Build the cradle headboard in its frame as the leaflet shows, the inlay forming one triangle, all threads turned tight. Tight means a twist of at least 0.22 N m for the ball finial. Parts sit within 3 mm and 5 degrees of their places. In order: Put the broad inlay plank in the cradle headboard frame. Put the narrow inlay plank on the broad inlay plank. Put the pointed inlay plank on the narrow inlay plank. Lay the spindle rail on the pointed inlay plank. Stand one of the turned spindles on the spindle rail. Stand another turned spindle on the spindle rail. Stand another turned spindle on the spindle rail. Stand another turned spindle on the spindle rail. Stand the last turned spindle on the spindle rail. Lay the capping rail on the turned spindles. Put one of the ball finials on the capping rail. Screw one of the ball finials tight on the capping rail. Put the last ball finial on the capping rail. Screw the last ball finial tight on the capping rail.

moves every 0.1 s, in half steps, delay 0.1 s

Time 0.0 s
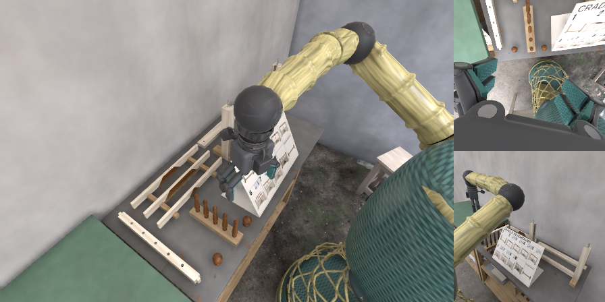C547 R515626340500600500584500554112e594575431

hold
B504500505
B514500518
B526501535
R494504502 B536502550
B544502560
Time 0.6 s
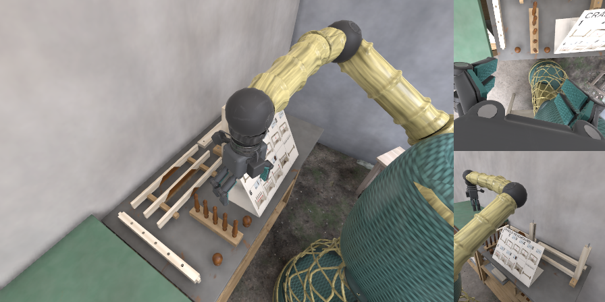C547 R509625337500600500580500560112e585575433

B547503562
B546503562
B540502554
B531501540
B519501525
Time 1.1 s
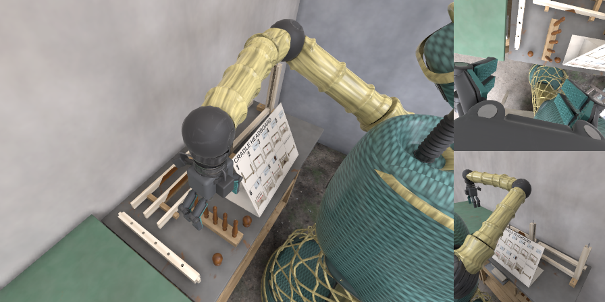C547 R492626323501600500564499577112e541575434

R504496501
R502498501
hold
hold
hold
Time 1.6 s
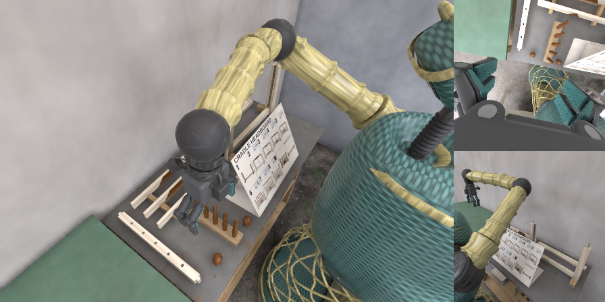C547 R491626323500600500563500578112e537575434

hold
hold
hold
hold
Re506490498
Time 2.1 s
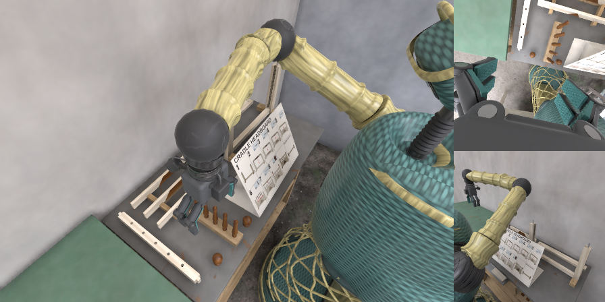C547 R491626322500600500563500578112e538575434

Re517466493
Re528446490
Re533440484
Re534442482
Re534444480
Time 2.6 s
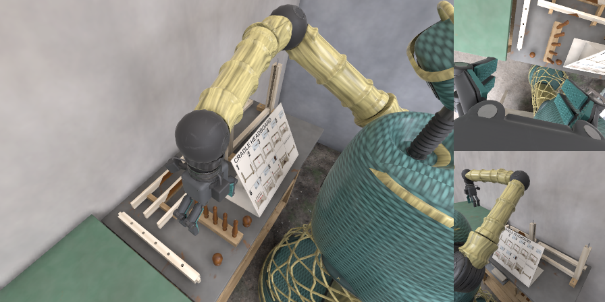C547 R491626322500600500563499578112e545562430

R501498498e535444477
Re536446475
Re536448473
Re535450471
Re535452469
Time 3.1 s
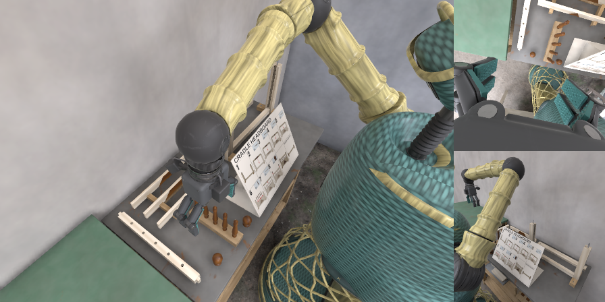C547 R491626322500600500563500578112e554548423

Re536456467
Re528468473
hold
hold
hold
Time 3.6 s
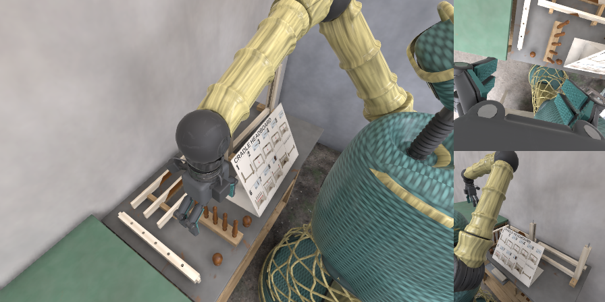C547 R491626322500600500563500578112e560541418

E490500
E468500
E443500
E431500
E442500
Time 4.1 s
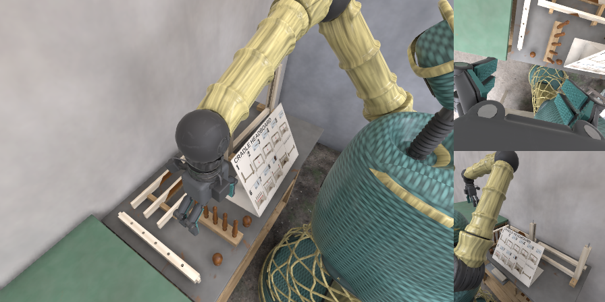C547 R491626322500600500563500578112e560541418

hold
hold
hold
hold
hold
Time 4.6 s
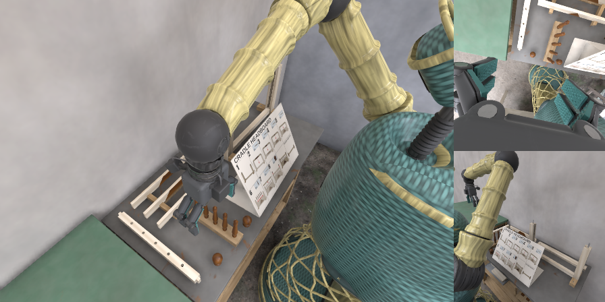C547 R491626322500600500563500578112e560541418

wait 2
R492514517500508500460
R484530537500518500460
R476546557500526500460e503502522
R469554569500532500460e504502524
R470558573500536500474e501506526
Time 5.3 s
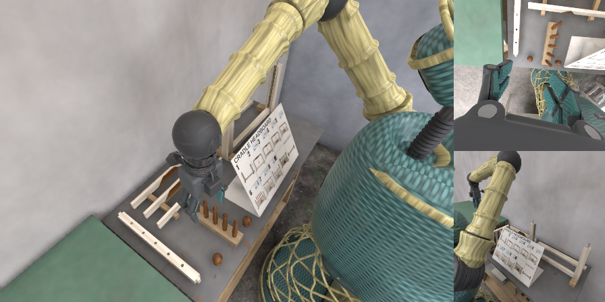C547 R486635334500600500576500565057e560542423

R468562574500536500500e500510524
R466560576501536502500e498510523
R466560576501536502500e497510521
R466560576500536500500e495512518
R466562576500536500500
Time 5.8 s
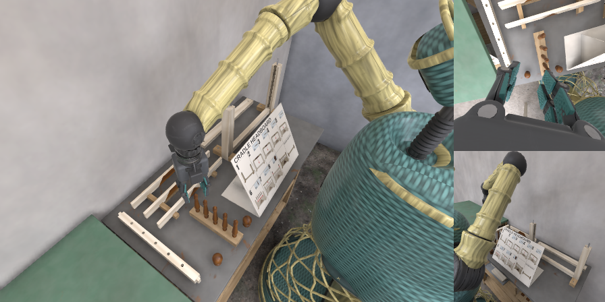C547 R477652354501600500594500535047e559546429

R467560573501536502500
R468560574501536502500
R468560574501536502500e488516511
R466560576501536502500e487516506
R466560576501538502500e482532527
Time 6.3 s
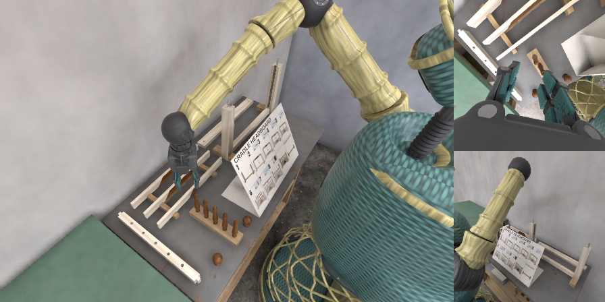C547 R468668375500600500600500501047e555551433

R468558574501536502500e479546543
R468560577500536500500
R467558573500536500500
R468558570501536502500
R467558573501536502500e481530508
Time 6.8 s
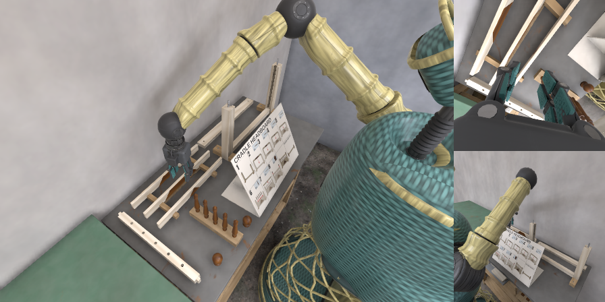C547 R459685395500600500594500467047e549563442

R468560574501534502500
R471556568501532502500
R479548548501524502500
R487538531501514502500
R495520513501506502500
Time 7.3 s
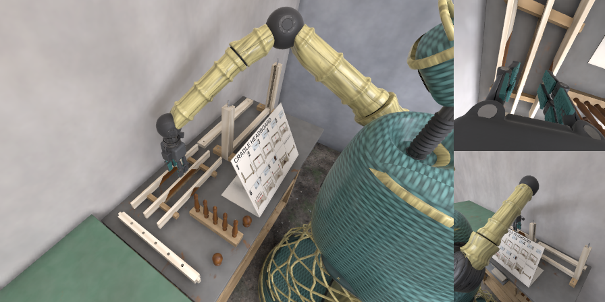C547 R452699411500600500583500444047e544572445

hold
hold
hold
hold
R501518497
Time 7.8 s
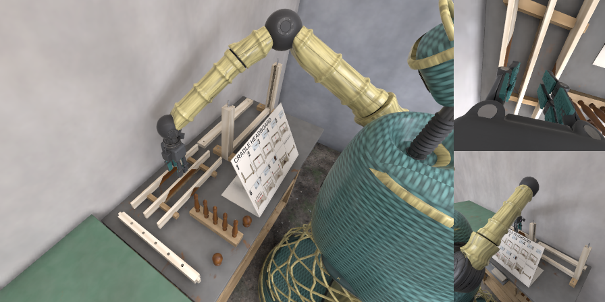C547 R452700411499600500583501444047e544572445

R501538497e486528507
R501552497501502497500e485542517
R500556500
R502558499
R502554496
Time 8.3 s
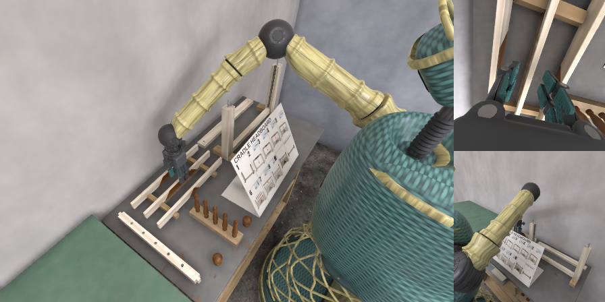C547 R452713411501600500582500443047e540582447

R502546496
R502534499
R500518500
hold
hold
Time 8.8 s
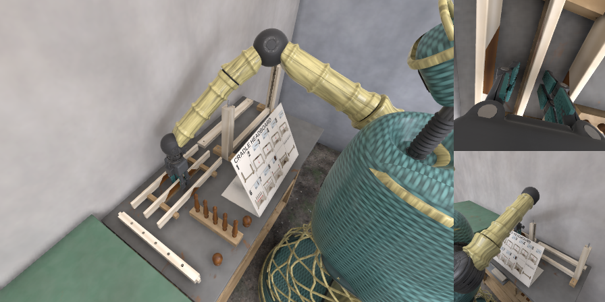C547 R452721410500600501582500443047e537587447

R503500501500500500460
R501500502500500500460
R500498500500500500460
R499498498500500500474
hold
R500500500
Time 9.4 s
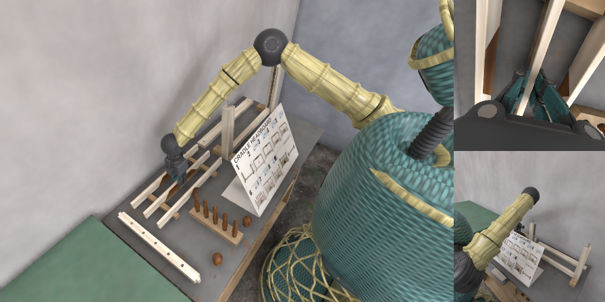C547 R452721410500600501582500443011e537587447

hold
hold
R500478500
R504456502e514468500
R512436514e527454508
R520428530e539450522
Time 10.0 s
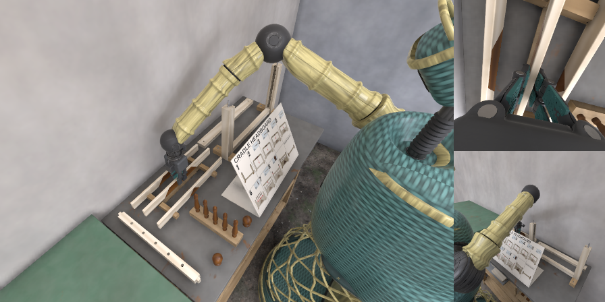C547 R453713412500600501582500443012e541581448

R530426548500502500500
R539428561
R547430567
R549432569499502498500e566452547
R547434570e567454542
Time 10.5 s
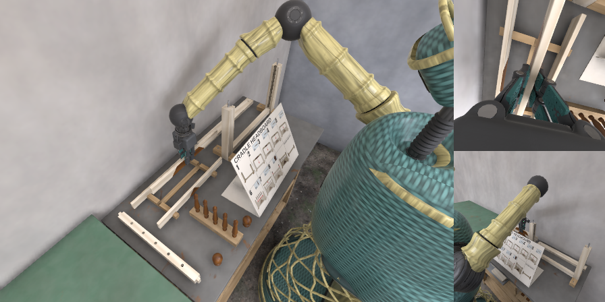C547 R464693427500600500581501442012e557566460

R547436570501502497500
R549436569502504499500
R549436569
R553436568e575466536
R553436568499502498500e576466534
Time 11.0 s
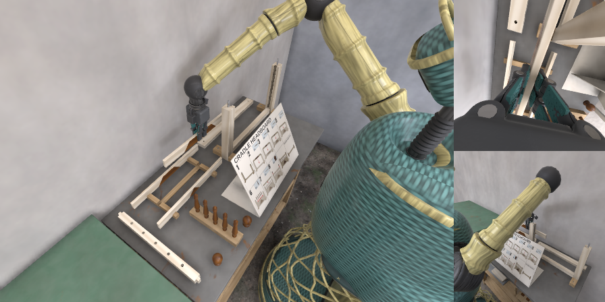C547 R477676446499600501580501440012e577556471

R552436566
R553436565501502497500
R556438566
R556438566502502499500e581478523
R558438565500504500500e580478519
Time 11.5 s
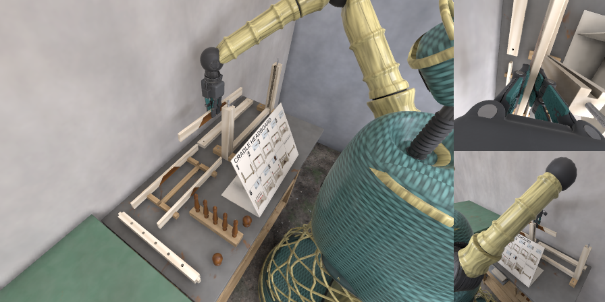C547 R492659464500600501579501439012e599549480

R560438564
R561440562
R566444562501500497500
R571446559e582488515
R574446556e585490512
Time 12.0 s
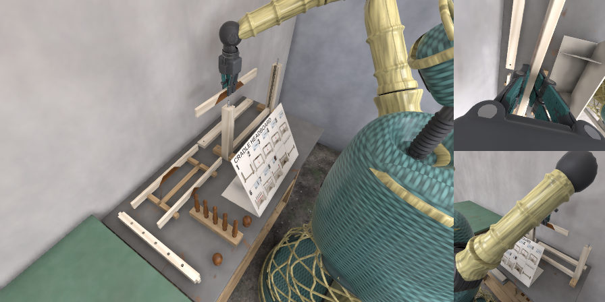C547 R509643481500600500578500438012e623545485

R577450554502496499500e588496513
R579456553e588502513
R581462549501494497500e590506512
R578472541501494497500e583512512
R560488532501496497500e563512511
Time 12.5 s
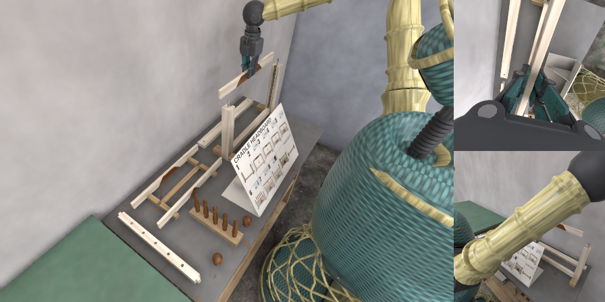C547 R531632495500600501581501441012e648546489

R541504521499496498500e539510508
R518508509e518506505
hold
R499498498502500499500
hold
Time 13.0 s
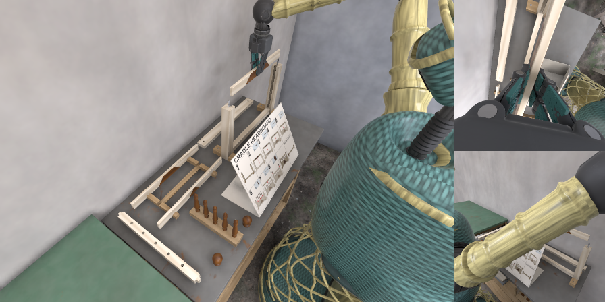C547 R536633497501600500582500443012e653548491

R500502500
R500520500
R500540500
R499548498
R499546498501500502500
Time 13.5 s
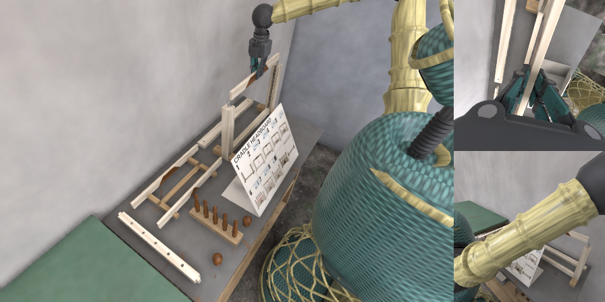C547 R536640498501600501582500443012e652550492

R500534500
R502520499
R501508497
R501504497
hold
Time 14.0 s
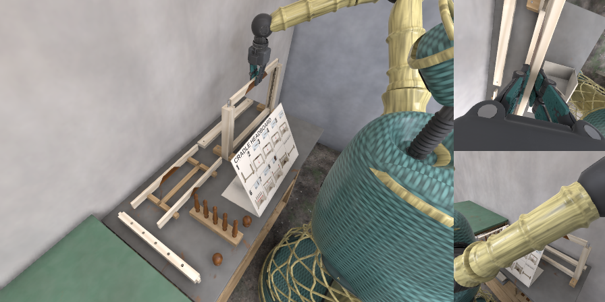C547 R536646498500600502582501443012e651551493

hold
R499498498
hold
R499498498
R501498497
R502498496
hold
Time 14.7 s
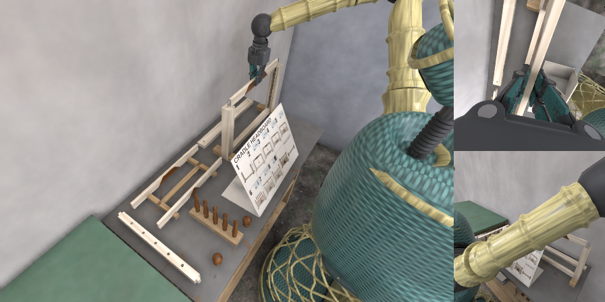C547 R536646498500600502582501443012e651551493

hold
R501500497
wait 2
R497500499
hold
R498498497
hold
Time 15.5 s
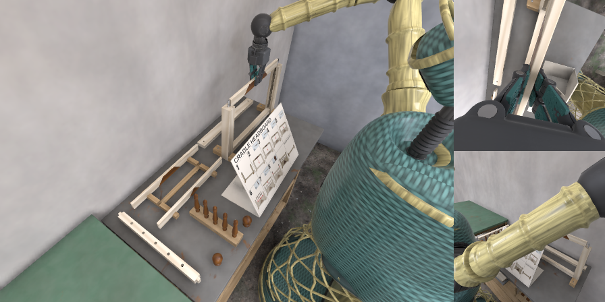C547 R536646498500600501582500443012e650551494

R503496493
R503498493
R502498496
R501500497
hold
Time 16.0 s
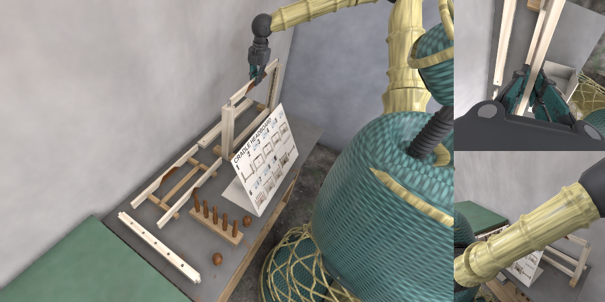C547 R536646498500600502582501443012e651551494

hold
R496498498
R494498499
R498498497
R501498494
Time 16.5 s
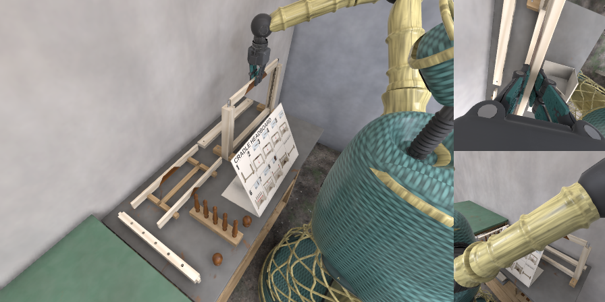C547 R536646498501600501582500443012e650551494

R504498492
R504498492
R503498493
R499500496
hold
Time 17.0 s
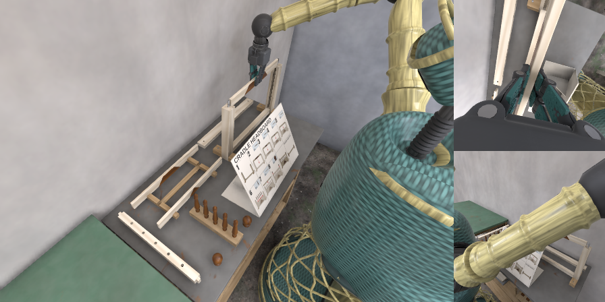C547 R536646498500600502582501443012e651551494

hold
R501524497
R501550497e484510508
R501576497e475514512
R501588497e471520517
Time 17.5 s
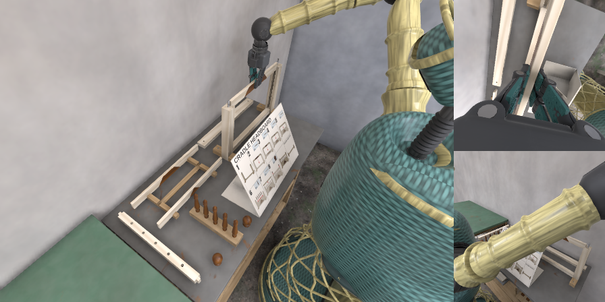C547 R536653498500600501582501443012e648553496

R501594497e469526518
R501594497e465526519
R501594497e466530521
R502596499e462528518
R500596500500500500500e459532518
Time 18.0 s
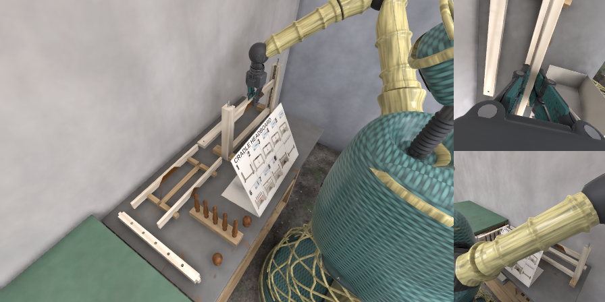C547 R536679498500600501582500443012e638561501

R500592500
R502594499
R500592500
R500578500
R502560499
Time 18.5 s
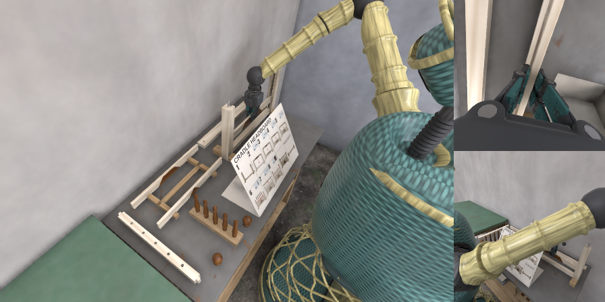C547 R536704498501600501582500443012e628571506

R502538499
R499522498
R499510498
hold
hold
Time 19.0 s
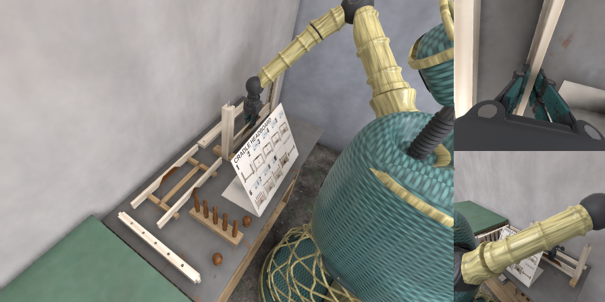C547 R536711498501600502582500443012e624573507

R500502500498500501524
hold
R502500499
R501492497
R499468498e512482492
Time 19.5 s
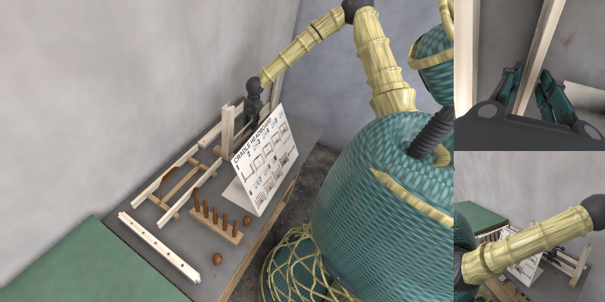C547 R536711498500600501582500443036e625573507

R494446499
R471440493
R444448485499502498500
R417462476499504498500
R403478471500504500500
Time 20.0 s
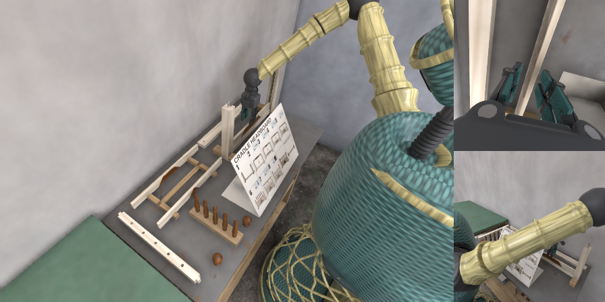C547 R528698496500600500581500442036e621568503

R401490463500504500500
R400496459500504500510e405502470
R403498452
R408498446
R411500439
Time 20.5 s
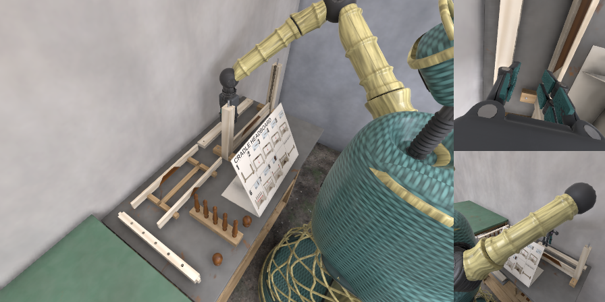C547 R501696484501600500580499440046e596570495

R414502437
R417502433501500502500e422506456
R419500429
R422500427
R424502426499498503500
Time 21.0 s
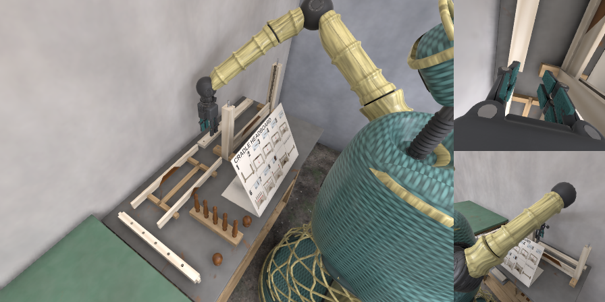C547 R478696466501600501580500440046e574573484

R427502424e433514451
R428500421e432512445
R426498419500498500500e434518445
R428500421500496500500e437522446
R428500421e439524445
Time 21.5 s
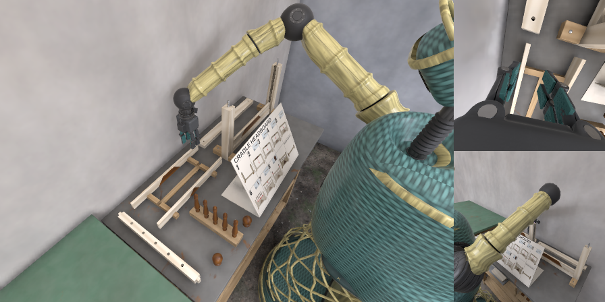C547 R458697445501600501581499441046e556578469

R429500420499498503500e442524443
R431500423
R436504427501498502500
R452512446
R468514464
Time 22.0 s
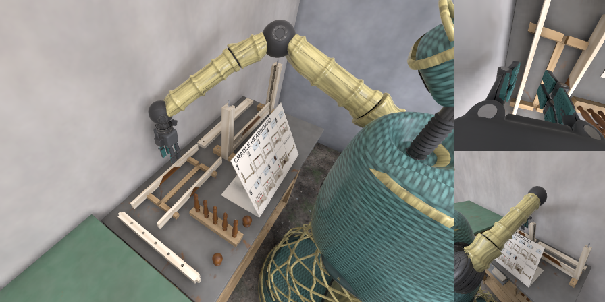C547 R440698424501600501582500443046e541586454

R486510483
R497502495
hold
hold
R500518500
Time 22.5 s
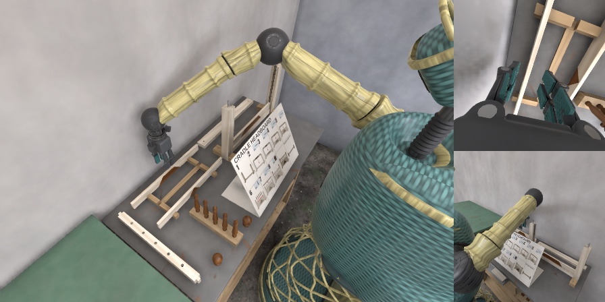C547 R437699421500600501582500443046e540588452

R501538502
R500552500e488528501
R500556500e486528497
R500558500e486532497
R500558500e490532499
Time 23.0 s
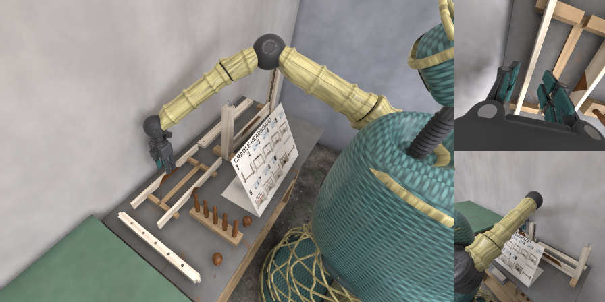C547 R437711421500600501582500443046e536595452

R500548500498498501500e490528499
R501534502
R502518499500500500500
hold
R500498500
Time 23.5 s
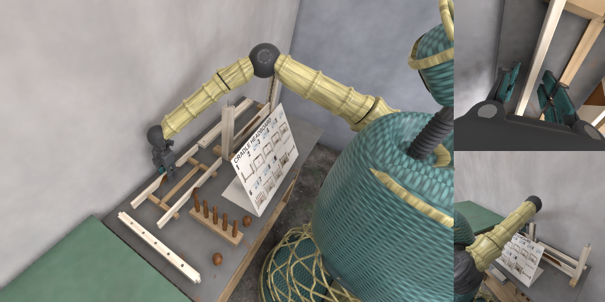C547 R437721421500600500582500443046e535600452

R500498500500500500460
R500498500500500500460
R500500500500500500460
R500500500500500500468
hold
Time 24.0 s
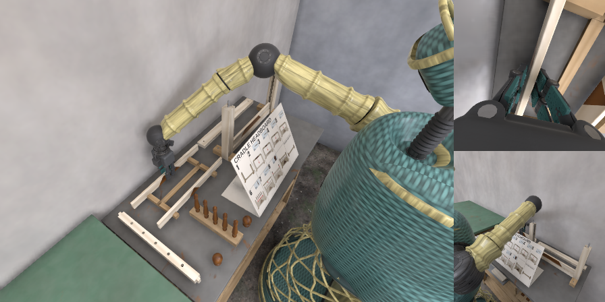C547 R437720421500600500582500443012e535600452

hold
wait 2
R500478500
R504456502
R517438515
R533434528500502500500
